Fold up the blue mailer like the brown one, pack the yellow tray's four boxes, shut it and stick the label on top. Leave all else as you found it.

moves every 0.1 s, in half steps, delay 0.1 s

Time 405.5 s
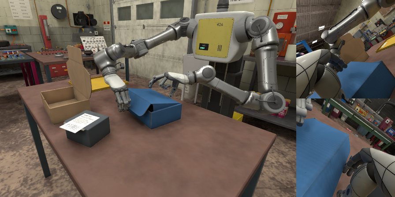C522 R471580423509600498556493417043t514521634i524580635m507580635r489582632e485528524 L514571445436577500577564500094t509506633i526396636m507396636r489457571e645581434

R525470517510498486500 L502496499499500512500t501490501
R526472519506498493500i502502500 L500498500500500508500
R530480522503498497500e486500523 Lt501491501
R531488522i501503500 Lt501491501
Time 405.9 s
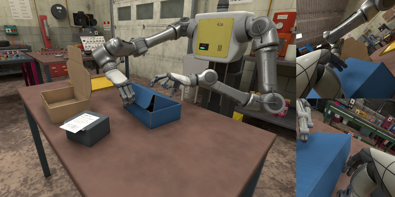C522 R476574426518598504556493418043t514521634i526580635m507580635r489582632e484525523 L514570445430572500572570500091t510503633i526396636m507396636r489457571e648583438

R530496522 L496498501499502496500
R525496517 L493498502499502489500
R516498510498500501500i500502500 L487500501499500481500
L485502500500500475500t501491502
